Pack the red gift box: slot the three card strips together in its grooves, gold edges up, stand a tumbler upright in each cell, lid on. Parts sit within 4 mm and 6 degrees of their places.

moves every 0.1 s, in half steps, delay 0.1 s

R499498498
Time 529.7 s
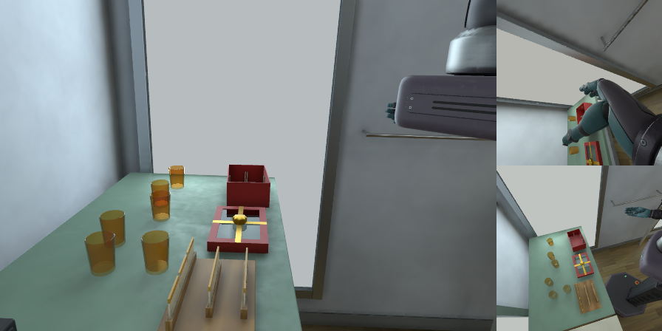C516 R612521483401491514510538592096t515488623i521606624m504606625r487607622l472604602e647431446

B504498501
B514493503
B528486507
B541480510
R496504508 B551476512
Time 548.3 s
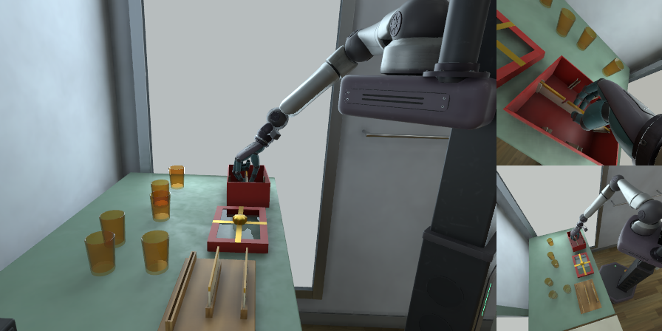C516 R503594510507600498401507489014t516532624i523562624m505561624r490540566l478539560e591480515

R502494499e504508500
R502482499
R502468499
R501460497
R499456498
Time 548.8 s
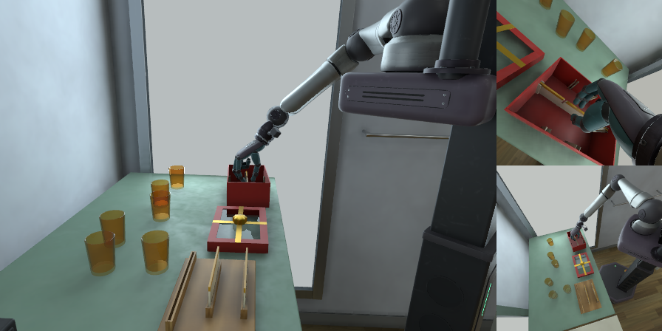C516 R504590510507600498401507489019t515530624i523564625m506564625r490540566l478539560e592477515

R501454497
R502454499
R502454499
R499454491
R496456467
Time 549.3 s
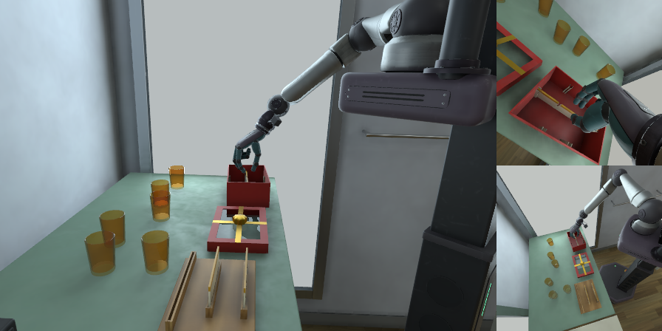C516 R503580510507600498401507489019t515530624i523564625m506564625r490540566l478539560e594469514

R493462436500502500500
R491476407501502502500e394390470
R489488389e331368438
R489496377499502503500e291374404
R485494375499504503500e291396381
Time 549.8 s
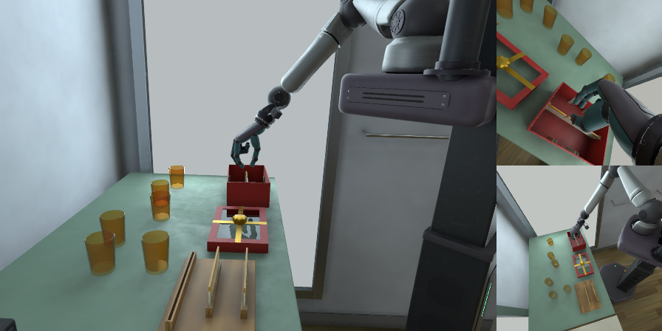C516 R501576491507600498401506490019t515530624i523564625m506564625r490540566l478539560e568446506

R486496372501506502500e316432375
R485496370
R488498368503504501500
R488498368502504503500
R489500365
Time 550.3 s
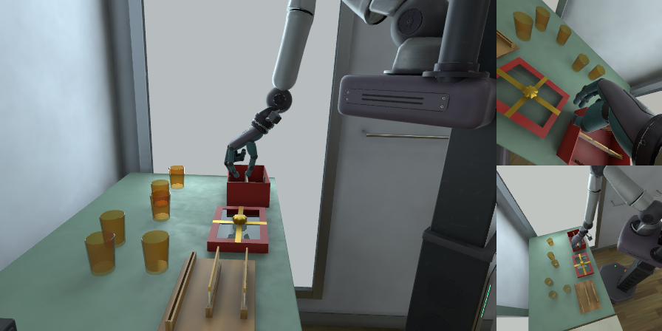C516 R498575463505600498400505493019t515530624i523564625m506564625r490540566l478539560e535436480

R489500365501504502500
R489500365501504502500
R488498364501504502500
R488498364501504502500
R486498365501504502500
